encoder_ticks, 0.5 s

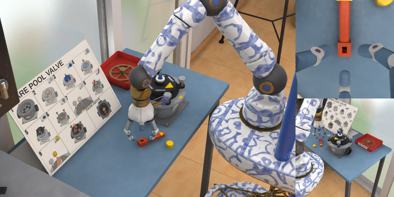R joints -7 36 39 110 -31 46 -55, 404 265 53, 0 -1 -100, -48 87 -1, 44, tips 0 -30 146, 26 15 146, -26 15 147. Torso joints 491. Base. Camera -188 1262 1195, 38 -66 -64, -87 -49 0
1970,2454,2496,3298,1693,2572,1417,44,0,-30,146,26,15,146,-26,15,147,491,0,0,2048

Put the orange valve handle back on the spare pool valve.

1957,2473,2478,3303,1674,2548,1430,44,0,-31,147,26,15,146,-26,15,147,491,0,0,2048
